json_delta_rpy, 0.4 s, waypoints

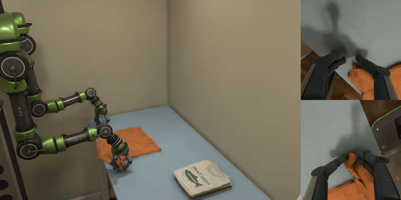R 470 -240 821, 0 0 -100, -91 42 0, 21, tips 0 -20 145, 12 18 147, -12 18 147. L 469 272 821, 0 -1 -100, 77 -64 1, 22, tips 0 20 146, 12 -19 147, -12 -19 146. Base. Camera 239 -1366 1693, 31 86 -39, 94 -35 -3

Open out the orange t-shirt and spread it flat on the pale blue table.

{"right": {"position": {"x": -0.1, "y": -2.1, "z": 1.4}, "grip": 0.21, "thumb": {"thumb_x": 0.0, "thumb_y": -1.7, "thumb_z": 0.0}, "index": {"index_x": 0.0, "index_y": 2.6, "index_z": 0.0}, "middle": {"middle_x": 0.0, "middle_y": 2.7, "middle_z": 0.0}}, "left": {"position": {"x": -0.2, "y": 1.2, "z": 1.5}, "grip": 0.21, "thumb": {"thumb_x": 0.0, "thumb_y": 1.8, "thumb_z": 0.0}, "index": {"index_x": 0.0, "index_y": -2.6, "index_z": 0.0}, "middle": {"middle_x": 0.0, "middle_y": -2.6, "middle_z": 0.0}}, "base": {"forward": 0.1, "left": 0.0, "turn_left": 0.0}}
